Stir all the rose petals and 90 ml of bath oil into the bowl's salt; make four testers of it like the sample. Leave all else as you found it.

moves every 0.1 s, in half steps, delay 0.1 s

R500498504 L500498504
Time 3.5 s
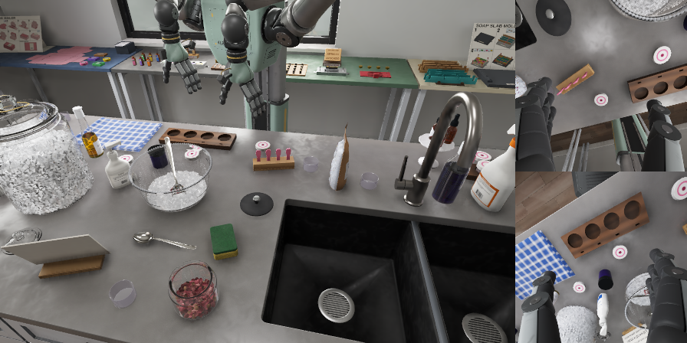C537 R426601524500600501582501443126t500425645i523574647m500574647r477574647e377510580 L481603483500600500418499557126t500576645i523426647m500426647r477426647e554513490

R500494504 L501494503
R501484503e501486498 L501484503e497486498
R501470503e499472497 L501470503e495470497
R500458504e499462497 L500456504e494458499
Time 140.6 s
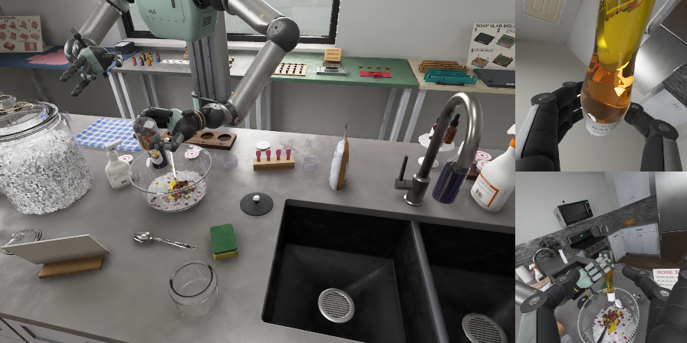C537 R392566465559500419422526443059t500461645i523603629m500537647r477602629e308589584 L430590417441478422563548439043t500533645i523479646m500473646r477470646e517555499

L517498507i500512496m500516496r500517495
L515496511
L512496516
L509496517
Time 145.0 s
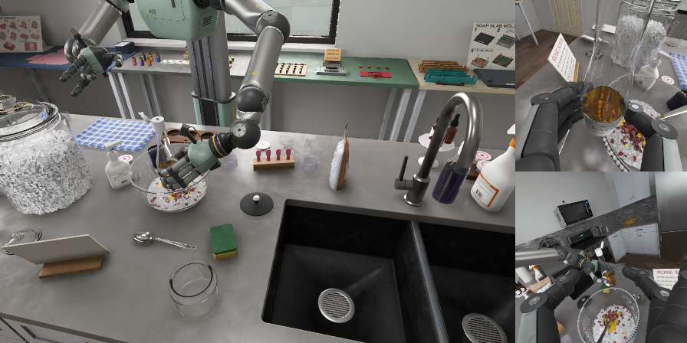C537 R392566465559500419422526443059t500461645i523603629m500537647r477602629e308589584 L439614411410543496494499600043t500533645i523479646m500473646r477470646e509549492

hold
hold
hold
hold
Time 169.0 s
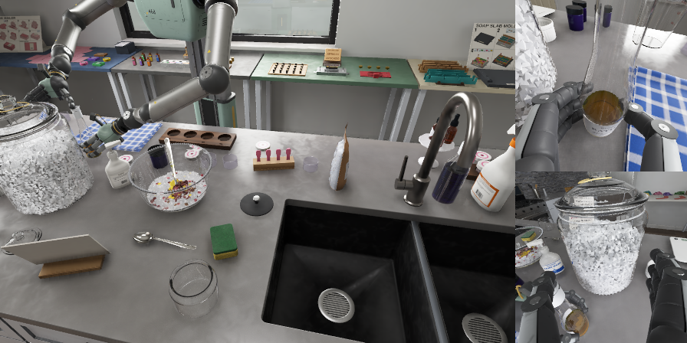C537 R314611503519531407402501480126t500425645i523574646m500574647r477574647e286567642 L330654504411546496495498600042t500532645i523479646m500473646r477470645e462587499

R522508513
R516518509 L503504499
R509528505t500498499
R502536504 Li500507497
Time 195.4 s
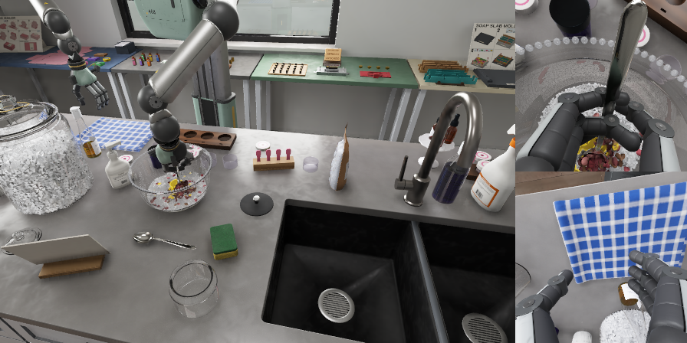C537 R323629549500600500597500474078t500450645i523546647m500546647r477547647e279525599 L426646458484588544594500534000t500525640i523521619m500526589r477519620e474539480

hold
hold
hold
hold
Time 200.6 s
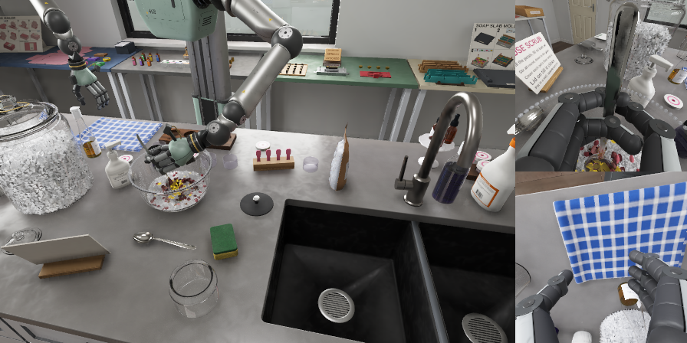C537 R324629549500600500597500474078t500450645i523546647m500546647r477547647e279525599 L414628437408533479477500597000t500523638i523521619m500525587r477522616e521562505

L528502496502490492500
L546504490503484488500
L558508488506480482500t500501501m500495513
L554508511507478481500
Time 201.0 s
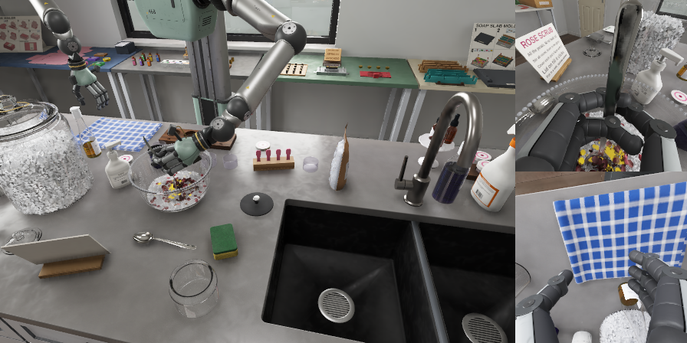C537 R324629549500600500597500474078t500450645i523546647m500546647r477547647e279525599 L423630434414542470467500594000t500524639i523522617m500525586r477521617e525558508

L538508538506476482500t500502502
L504504560504476489500i500505492m500495513r500506490
L473500570500476496500
L448494562498476503500i500504493r500507489e494514499
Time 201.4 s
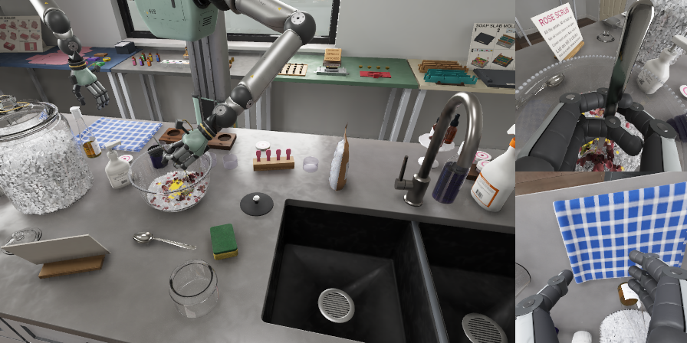C537 R324629549500600500597500474078t500450645i523546647m500546647r477547647e279525599 L425631444425549456450501587000t500525640i523523617m500525586r477521618e531554512

L435490543495478509500
L427488522492478514500
L430488501488478516500
L436486479487478518500
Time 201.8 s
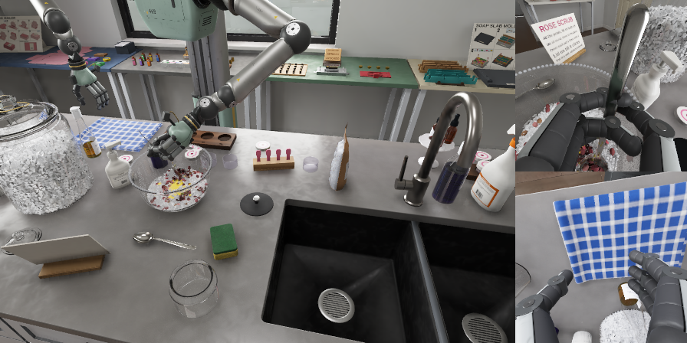C537 R324629549500600500597500474078t500450645i523546647m500546647r477547647e279525599 L411630449429540442436501577000t500526640i523522619m500525586r477522615e525563510

L447486460484480519500
L464488442482482519500t500498498m500495513
L485490431483484518500r500505492
L506492422485486514500i500506489r500505492
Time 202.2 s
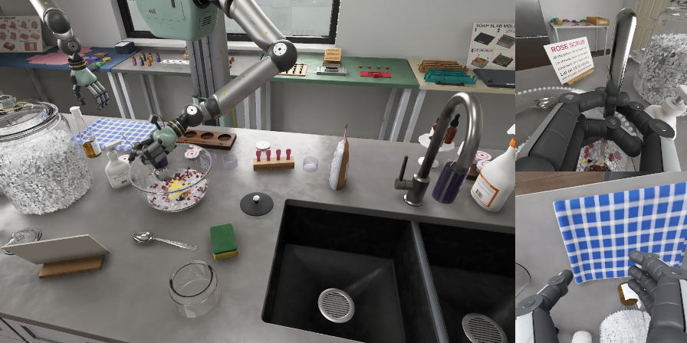C537 R323629549500600500597500474078t500450645i523546647m500546647r477547647e279525599 L404627437434524429427500568000t500524639i523521620m500525585r477524612e515575509

L528494421488488512500i500507488m500495513e475516492
L551498433493490508500r500504493e497496494
L567498453500490500500i500508487m500496513r500504493e517480498
L566502494508492491500
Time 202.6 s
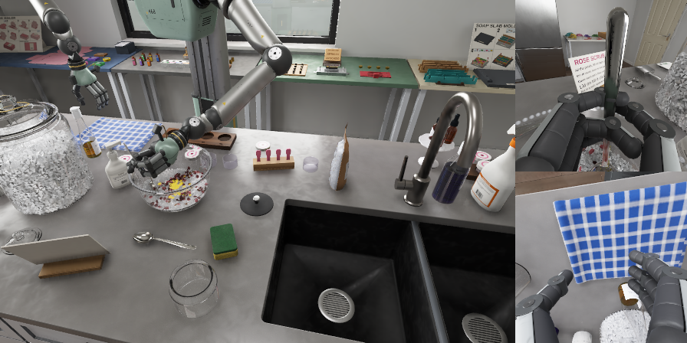C537 R323629549500600500597500474078t500450645i523546647m500546647r477547647e279525599 L413627422439519423422500562000t500524639i523521619m500524584r477526611e515575508

L554504531515496486500
L540508554519498483500
L535506560522500483500
L530504559522502483500
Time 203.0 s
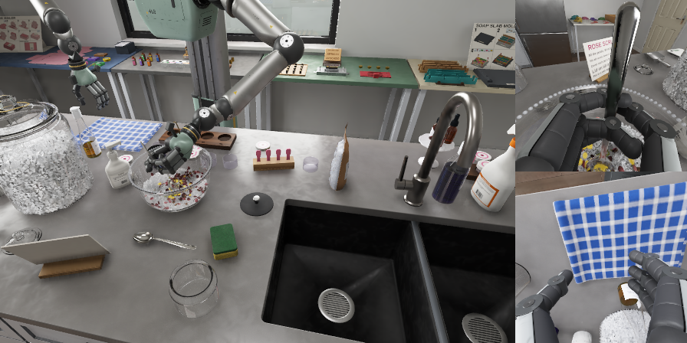C537 R324629550500600500597500474078t500450645i523546647m500546647r477547647e279525599 L423629431444536425420500560000t500524639i523523617m500524584r477525613e525565511

L525502561519504483500t500501502m500496513
L500498567517504487500t500502502
L471490569512506491500t500502502
L442486556501506498500t500502502e481518489
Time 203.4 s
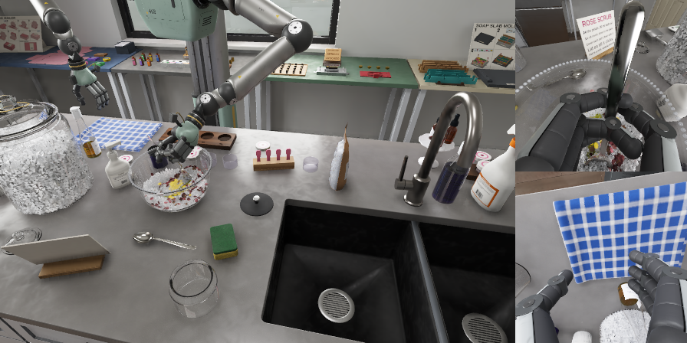C537 R324629549500600500597500474078t500450645i523546647m500546647r477547647e279525599 L423629445446550432422500563000t500525641i523523616m500524584r477524613e529559512

L424486532492508507500t500503502m500496513e465542484
L421486509486510515500i500504492e460550486
L429486491483510518500
L446486473481512521500
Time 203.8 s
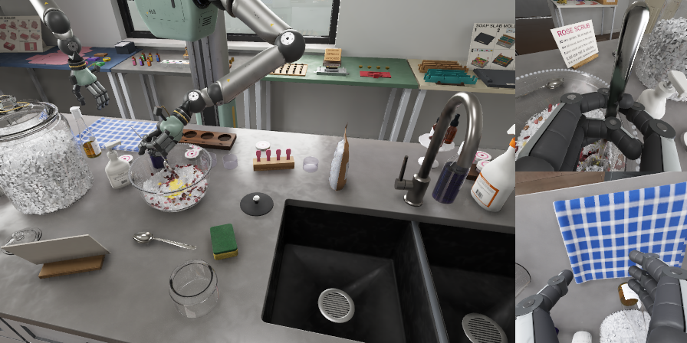C537 R323629549500600500597500474078t500450645i523546647m500546647r477547647e279525599 L407626447438538432426501568000t500528642i523524616m500524583r477524613e521569509

L460486461481514521500
L477488447481514521500
L494490434483516520500
L516496426488516516500
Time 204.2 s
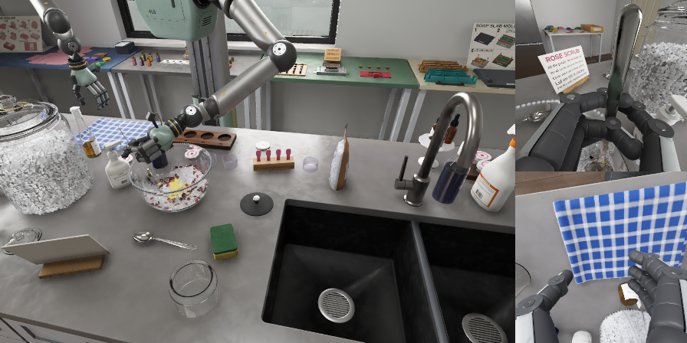C537 R324629550500600500597500474078t500450645i523546647m500546647r477547647e279525599 L401623436426519436435500576000t500529643i523522618m500524583r477525612e516574508

L532496421491518511500
L550498427498518503500e495478481
L562500437503520495500
L565500457508520486500
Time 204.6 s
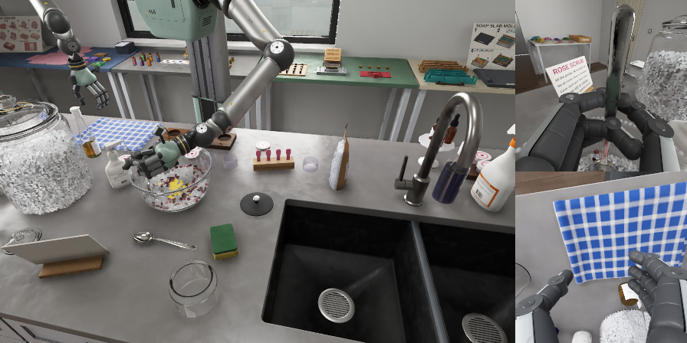C537 R323629549500600500597500474078t500450645i523546647m500546647r477547647e279525599 L411623420417515447446500584000t500529643i523522618m500524583r477526611e515570505

L561504478511520481500
L553508505510520478500
L538512529509522477500
L514516559507522483500
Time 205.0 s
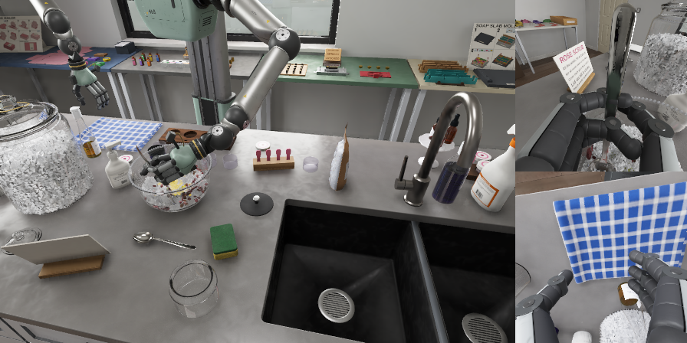C537 R324629549500600500597500474078t500450645i523546647m500546647r477547647e279525599 L422626420413532462460500592000t500529643i523523617m500524583r477525612e520561504

L488518581504520489500
L472512588500522496500
L468498586499522502500
L466494589500524504500
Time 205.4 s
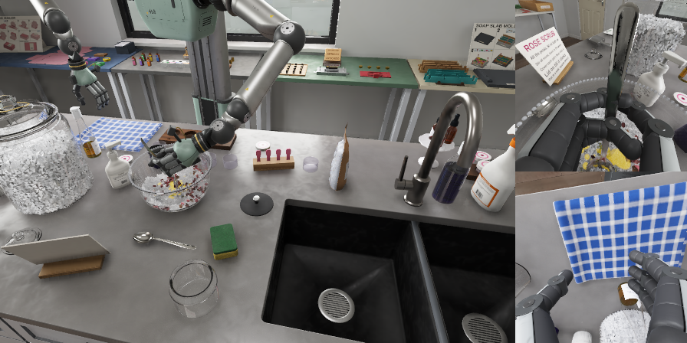C537 R324629549500600500597500474078t500450645i523546647m500546647r477547647e279525599 L418629438410536476475500597000t500529643i523523617m500524583r477525612e523559506

L466492586500524507500e500500500
L465492579499524513500e493506496
L462490566499524518500
L459492527500524521500
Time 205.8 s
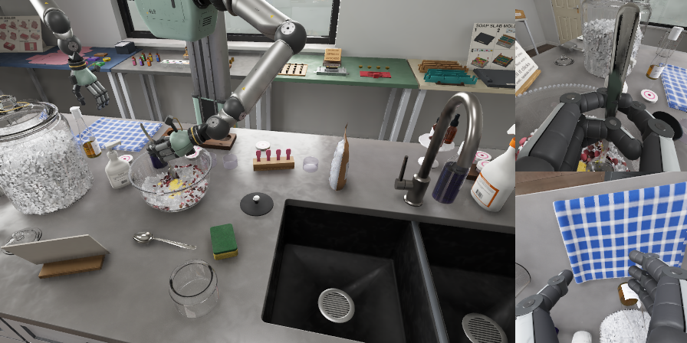C537 R324629549500600500597500474078t500450645i523546647m500546647r477547647e279525599 L410627455404528493493500600000t500529643i523523617m500524583r477525612e523560506

L457492486501524522500
R499500502 L463494448502522517500
L473498424501522510500
L491500416500522500500
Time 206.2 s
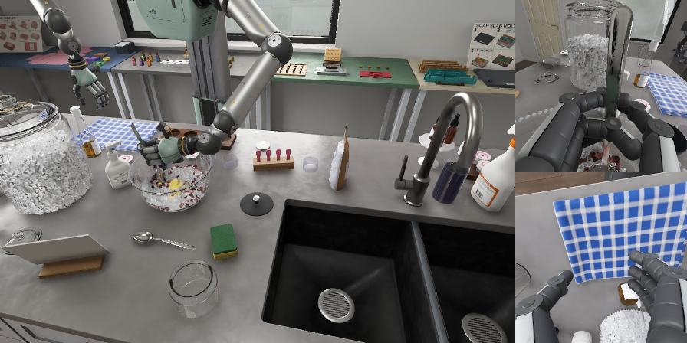C537 R324629549500600500597500474078t500450645i523546647m500546647r477547647e279525599 L403627445402517510510499599000t500529643i523522618m500524583r477526611e507568498

L507502421496522491500
L526502436494522483500
L539502453494520475500
L551504472490518473500
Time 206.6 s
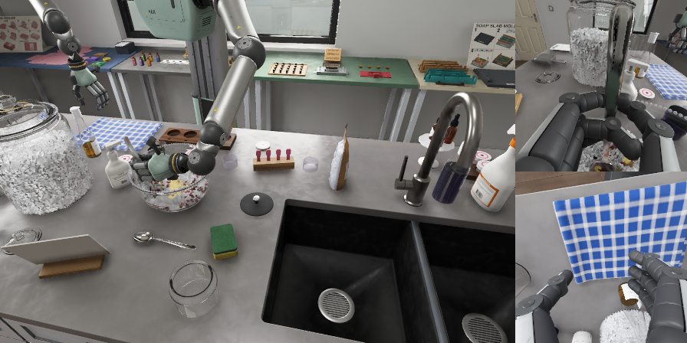C537 R323629549500600500597500474078t500450645i523546647m500546647r477547647e278525599 L407628431407528526527499596000t500529643i523522617m500524583r477526612e488563488

L559508495490516473500
L568510519492514474500
L574510541491514476500
L567508560493514484500
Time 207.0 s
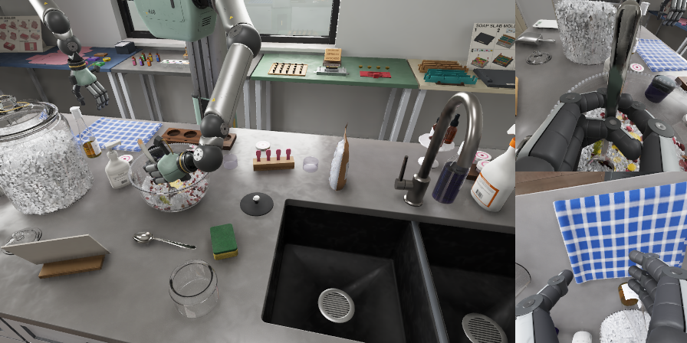C537 R323629549500600500597500474078t500450645i523546647m500546647r477547647e278525599 L421631434417546533537500593000t500529643i523523616m500524583r477525613e492552485

L554502573496512491500
L529496582500508500500e556466514
L501490577506506510500e540490514
L467486548510506518500
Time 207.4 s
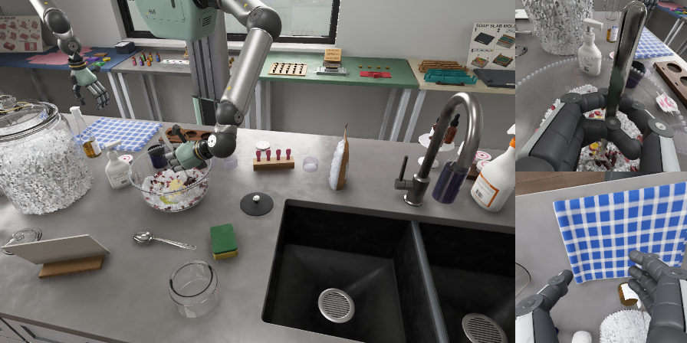C537 R324629549500600500597500474078t500450645i523546647m500546647r477547647e279525599 L427630450420545538543501590000t500529643i523523616m500524583r477524613e505545489

L444486516512504519500
L446488501509502517500
L462492498507500511500
L481494501503500506500
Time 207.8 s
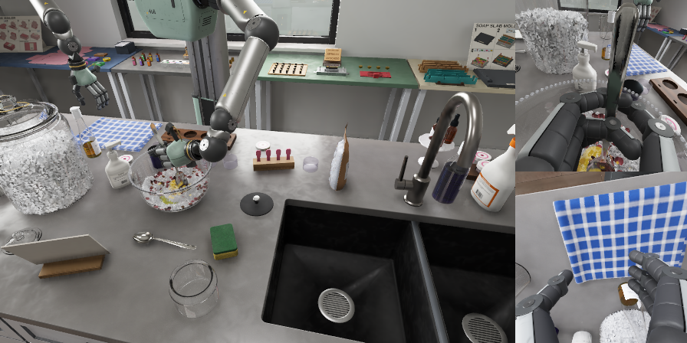C537 R323629549500600500597500474078t500450645i523546647m500546647r477547647e279525599 L417628451416533543545499589000t500529643i523523617m500524583r477525612e500553489

hold
hold
hold
hold
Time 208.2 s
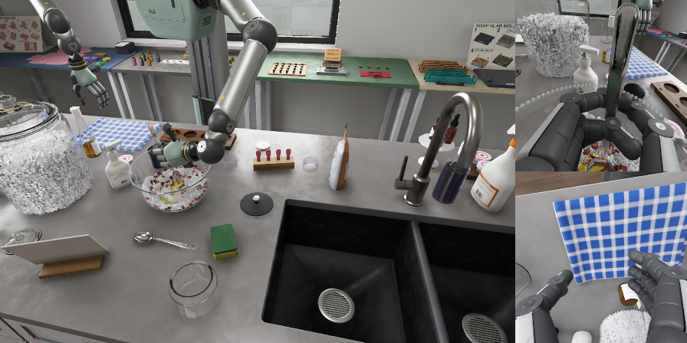C537 R324629550500600500597500474078t500450645i523546647m500546647r477547647e278525599 L417628452416532543545500589000t500529643i523523617m500524583r477525612e500553489

hold
L499498502
L497498501
hold
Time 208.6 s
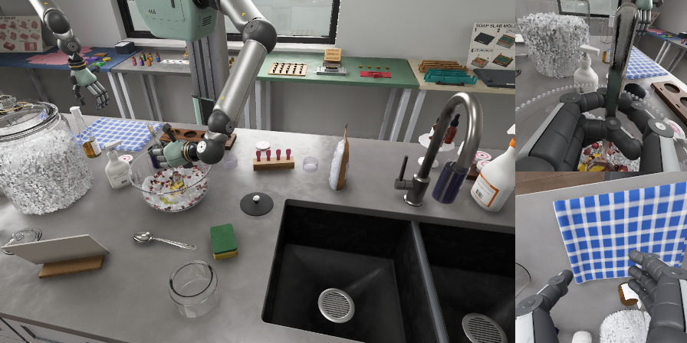C537 R324629549500600500597500474078t500450645i523546647m500546647r477547647e279525599 L416628451416532543545500589000t500529643i523523617m500524583r477525612e500553488

hold
hold
hold
hold
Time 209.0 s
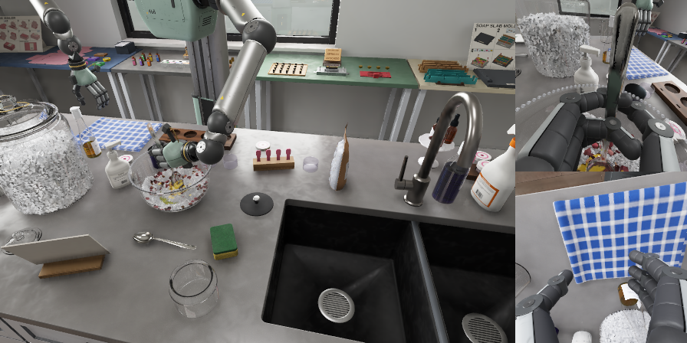C537 R324629549500600500597500474078t500450645i523546647m500546647r477547647e279525599 L416628451416532543545500589000t500529643i523523617m500524583r477525612e499553488

hold
hold
hold
hold
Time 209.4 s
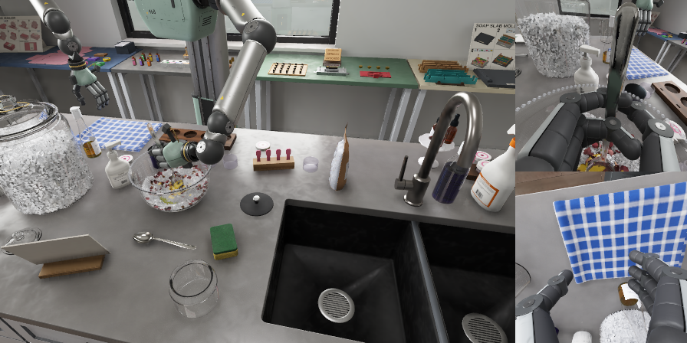C537 R324629549500600500597500474078t500450645i523546647m500546647r477547647e279525599 L416628451416532543545500589000t500529643i523523617m500524583r477525612e499553488

hold
hold
hold
hold
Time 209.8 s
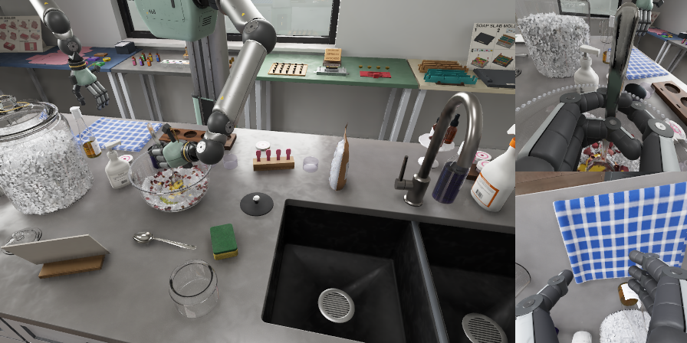C537 R324629549500600500597500474078t500450645i523546647m500546647r477547647e279525599 L416628451416532543545500589000t500529643i523523617m500524583r477525612e499553488

hold
hold
hold
hold
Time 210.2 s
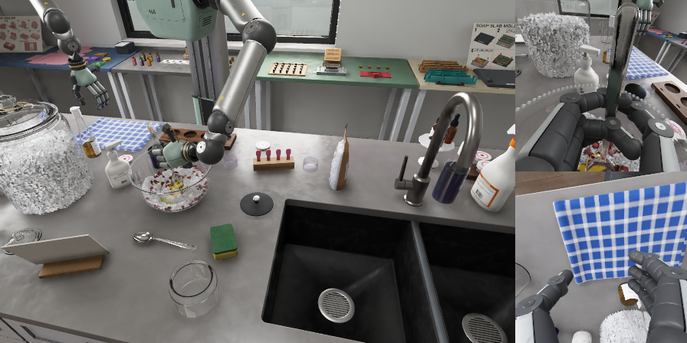C537 R324629549500600500597500474078t500450645i523546647m500546647r477547647e279525599 L416628451416532543545500589000t500529643i523523617m500524583r477525612e499553488

hold
hold
hold
hold
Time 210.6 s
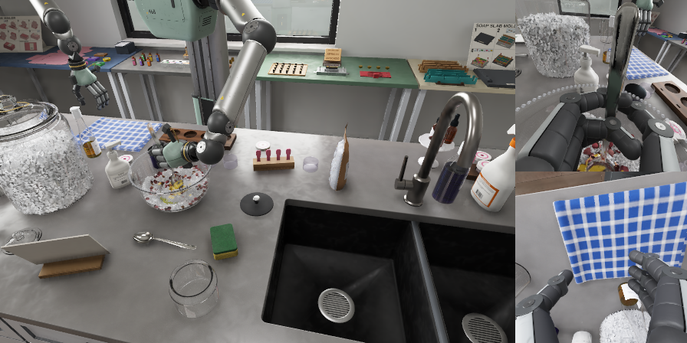C537 R324629549500600500597500474078t500450645i523546647m500546647r477547647e279525599 L416628451416532543545500589000t500529643i523523617m500524583r477525612e499553488

hold
hold
hold
hold
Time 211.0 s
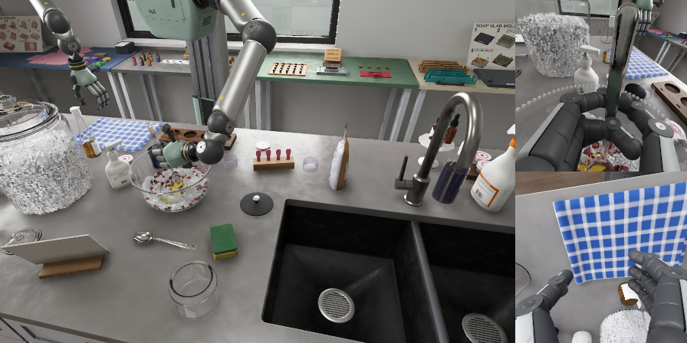C537 R324629549500600500597500474078t500450645i523546647m500546647r477547647e279525599 L416628451416532543545500589000t500529643i523523617m500524583r477525612e499553488

hold
hold
hold
hold
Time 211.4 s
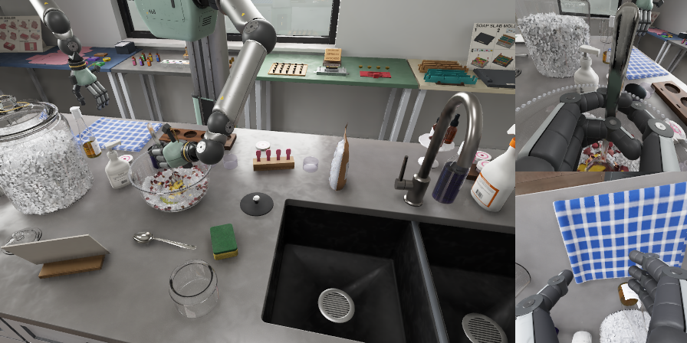C537 R324629549500600500597500474078t500450645i523546647m500546647r477547647e279525599 L416628451416532543545500589000t500529643i523523617m500524583r477525612e499553488

hold
hold
hold
hold
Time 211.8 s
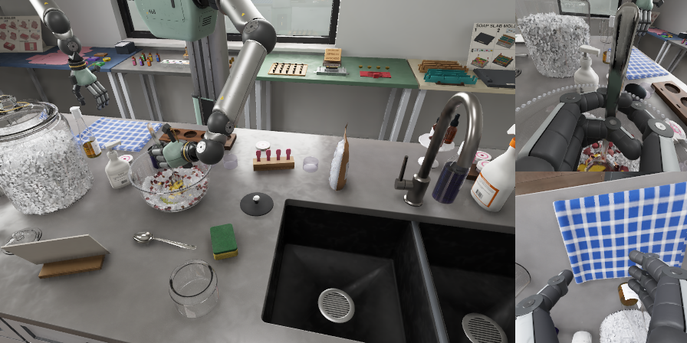C537 R324629549500600500597500474078t500450645i523546647m500546647r477547647e279525599 L416628451416532543545500589000t500529643i523523617m500524583r477525612e499553488

hold
hold
hold
hold
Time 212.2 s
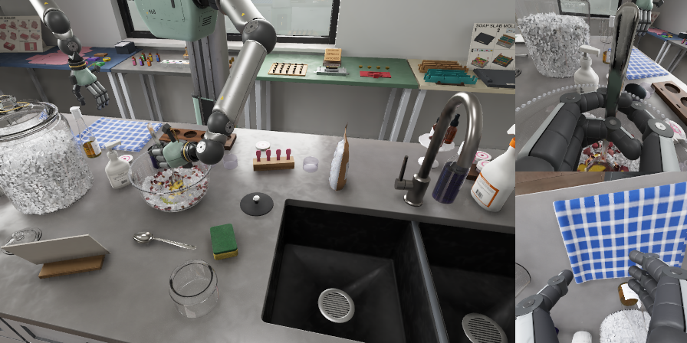C537 R324629549500600500597500474078t500450645i523546647m500546647r477547647e279525599 L416628451416532543545500589000t500529643i523523617m500524583r477525612e499553488

hold
hold
hold
L486496501502492504500
